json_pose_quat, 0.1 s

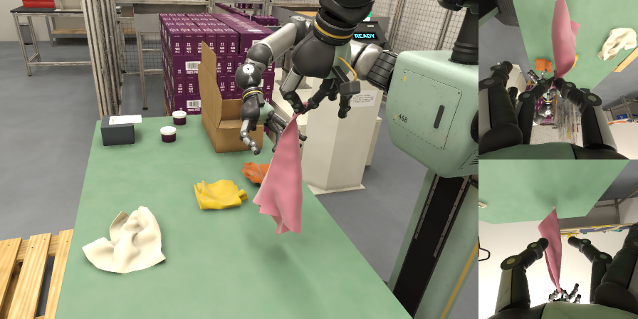R 533 -68 180, 2 82 -57, -100 2 1, 31, tips 0 -25 145, 23 103 129, 0 24 146, -23 101 131. L 559 148 376, 1 -42 -91, 100 3 0, 0, tips 0 3 143, 23 -77 145, 0 -8 149, -23 -78 145. Base. Camera 836 689 587, -26 -84 -48, -96 27 4
{"right": {"position": [0.533, -0.068, 0.180], "rotation": [0.328, -0.619, 0.636, 0.324], "gripper": 0.031, "thumb": [0.000, -0.025, 0.145], "index": [0.023, 0.103, 0.129], "middle": [0.000, 0.024, 0.146], "ring": [-0.023, 0.101, 0.131]}, "left": {"position": [0.559, 0.148, 0.376], "rotation": [0.155, 0.680, 0.701, -0.152], "gripper": 0.000, "thumb": [0.000, 0.003, 0.143], "index": [0.023, -0.077, 0.145], "middle": [0.000, -0.008, 0.149], "ring": [-0.023, -0.078, 0.145]}, "base": [0.000, 0.000, 0.000]}

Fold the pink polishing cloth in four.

{"right": {"gripper": 0.032, "middle": [0.000, 0.025, 0.147], "ring": [-0.023, 0.103, 0.128]}, "left": {"position": [0.547, 0.145, 0.379], "rotation": [0.150, 0.691, 0.690, -0.156], "thumb": [0.000, -0.020, 0.128], "index": [0.023, -0.078, 0.145], "middle": [0.000, 0.036, 0.116]}}
